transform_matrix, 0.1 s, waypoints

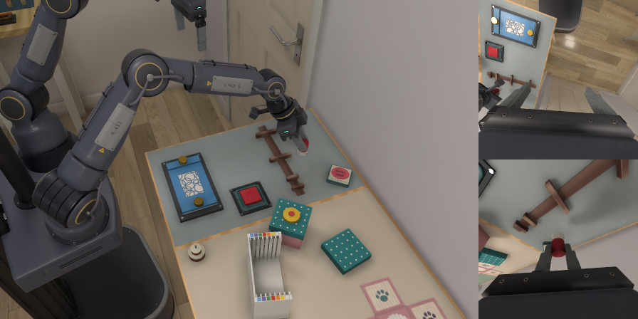R 686 -303 944, 36 -32 -87, 68 73 1, 26. L 520 20 1178, 0 0 -100, 0 100 0, 110. Base. Camera 101 -877 1794, 35 55 -76, 84 -54 0
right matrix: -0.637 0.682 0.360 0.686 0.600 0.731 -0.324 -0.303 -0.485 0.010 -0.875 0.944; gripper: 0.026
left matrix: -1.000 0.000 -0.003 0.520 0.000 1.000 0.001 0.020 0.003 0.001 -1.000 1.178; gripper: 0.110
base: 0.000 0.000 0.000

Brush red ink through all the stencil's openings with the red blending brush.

right matrix: -0.529 0.797 0.292 0.607 0.700 0.604 -0.381 -0.312 -0.480 0.003 -0.877 0.944; gripper: 0.000
left matrix: -1.000 0.000 -0.001 0.521 0.000 1.000 0.001 0.020 0.001 0.001 -1.000 1.177
